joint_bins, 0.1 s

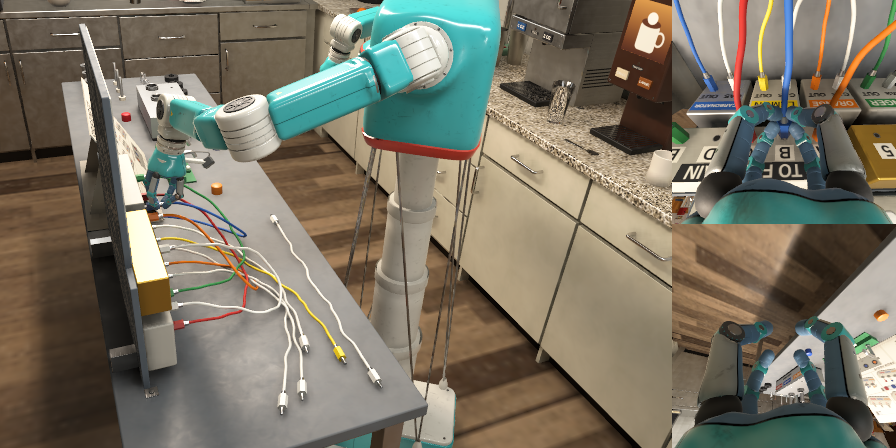R joints 23 72 -43 142 51 -91 48, 305 -332 244, 22 -10 -97, 92 35 17, 38, tips 0 -25 123, 26 0 123, 0 26 123, -26 0 123. L joints 57 46 -67 81 59 -77 38, 538 296 185, 18 14 -97, -97 19 -15, 13, tips 0 11 121, 10 0 121, 0 -15 123, -16 0 123. Torso joints 675. Base. Camera -42 1386 881, 14 -84 -52, -98 -21 6

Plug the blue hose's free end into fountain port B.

128 128 128 128 128 128 128 76 128 128 128 128 128 128 128 128 128 128 128 128 128 128 128 128 128 128 128 0 128 128 128 128 128 128 128 128 128 128 128 128 128 128 128 128
